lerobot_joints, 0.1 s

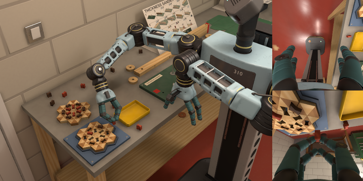R joints 76 85 -87 97 -51 65 15, 459 -330 102, 17 65 -74, -96 26 1, 5, tips 19 -11 131, 19 11 131, -19 8 130, -19 -6 129. L joints 105 9 -80 100 -73 99 4, 345 -51 245, 0 0 -100, 0 -100 0, 112, tips 19 66 131, 19 -66 131, -19 -66 131, -19 66 131. Torso joints 684. Base. Camera 1040 441 1001, -54 -58 -61, -71 70 -3
{"right_j1.pos": 76.4, "right_j2.pos": 85.0, "right_j3.pos": -86.7, "right_j4.pos": 97.2, "right_j5.pos": -51.4, "right_j6.pos": 64.5, "right_j7.pos": 14.6, "right_grip.pos": 5, "right_thumb_x.pos": 18.7, "right_thumb_y.pos": -10.5, "right_thumb_z.pos": 131.0, "right_index_x.pos": 18.6, "right_index_y.pos": 11.0, "right_index_z.pos": 130.6, "right_middle_x.pos": -18.6, "right_middle_y.pos": 8.3, "right_middle_z.pos": 129.9, "right_ring_x.pos": -18.6, "right_ring_y.pos": -6.5, "right_ring_z.pos": 129.4, "left_j1.pos": 105.0, "left_j2.pos": 8.8, "left_j3.pos": -79.9, "left_j4.pos": 99.8, "left_j5.pos": -73.1, "left_j6.pos": 99.4, "left_j7.pos": 3.6, "left_grip.pos": 100, "left_thumb_x.pos": 18.6, "left_thumb_y.pos": 66.1, "left_thumb_z.pos": 131.0, "left_index_x.pos": 18.6, "left_index_y.pos": -66.1, "left_index_z.pos": 131.0, "left_middle_x.pos": -18.6, "left_middle_y.pos": -66.1, "left_middle_z.pos": 131.0, "left_ring_x.pos": -18.6, "left_ring_y.pos": 66.2, "left_ring_z.pos": 131.0, "t1.pos": 684.2, "forward.pos": 0.0, "left.pos": 0.0, "turn_left.pos": 0.0}

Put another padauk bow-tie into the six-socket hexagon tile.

{"right_j1.pos": 79.7, "right_j2.pos": 77.2, "right_j3.pos": -90.1, "right_j4.pos": 88.6, "right_j5.pos": -53.4, "right_j6.pos": 58.5, "right_j7.pos": 22.1, "right_grip.pos": 0, "right_thumb_x.pos": 18.7, "right_thumb_y.pos": -7.8, "right_thumb_z.pos": 130.1, "right_index_x.pos": 18.6, "right_index_y.pos": 6.3, "right_index_z.pos": 128.8, "right_middle_x.pos": -18.6, "right_middle_y.pos": 7.6, "right_middle_z.pos": 129.7, "right_ring_x.pos": -18.6, "right_ring_y.pos": -5.5, "right_ring_z.pos": 129.0, "left_j1.pos": 104.9, "left_j2.pos": 8.9, "left_j3.pos": -80.0, "left_j4.pos": 99.9, "left_j5.pos": -73.2, "left_j6.pos": 99.3, "left_j7.pos": 3.7, "left_grip.pos": 100, "left_thumb_x.pos": 18.6, "left_thumb_y.pos": 66.1, "left_thumb_z.pos": 131.0, "left_index_x.pos": 18.6, "left_index_y.pos": -66.1, "left_index_z.pos": 131.0, "left_middle_x.pos": -18.6, "left_middle_y.pos": -66.1, "left_middle_z.pos": 131.0, "left_ring_x.pos": -18.6, "left_ring_y.pos": 66.2, "left_ring_z.pos": 131.0, "t1.pos": 685.2, "forward.pos": 0.0, "left.pos": 0.0, "turn_left.pos": 0.0}
